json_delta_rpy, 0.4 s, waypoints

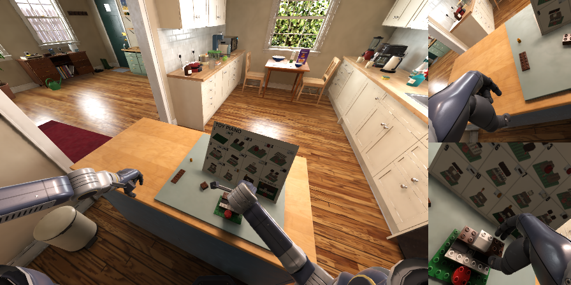R 433 -119 947, 0 0 -100, 90 -43 0, 41, tips 15 18 125, 24 75 126, 7 75 125, -10 40 64, -22 39 56. L 446 319 1011, 0 1 -100, -99 14 0, 25, tips 14 -19 124, 15 -75 125, 6 -43 74, -10 -41 66, -21 -40 59. Base. Camera 117 0 1555, 75 -1 -66, -1 -100 0

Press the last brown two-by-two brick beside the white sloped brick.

{"right": {"position": {"x": 14.3, "y": 22.1, "z": 30.8}, "rotation": {"roll": -0.1, "pitch": 0.0, "yaw": 8.0}, "grip": 0.47, "thumb": {"thumb_x": 0.0, "thumb_y": -2.0, "thumb_z": 0.0}, "index": {"index_x": 0.0, "index_y": 2.0, "index_z": 0.0}, "middle": {"middle_x": 0.0, "middle_y": 2.0, "middle_z": 0.0}, "ring": {"ring_x": -0.1, "ring_y": -0.4, "ring_z": 1.9}, "little": {"little_x": 0.4, "little_y": -0.1, "little_z": 2.9}}, "left": {"position": {"x": 0.1, "y": -0.1, "z": -0.1}, "thumb": {"thumb_x": 0.1, "thumb_y": -0.2, "thumb_z": 0.0}, "index": {"index_x": -0.2, "index_y": 1.2, "index_z": 0.0}, "middle": {"middle_x": -0.1, "middle_y": -0.4, "middle_z": -0.5}, "ring": {"ring_x": 0.0, "ring_y": 0.0, "ring_z": -0.4}, "little": {"little_x": 0.4, "little_y": 0.0, "little_z": -0.1}}}
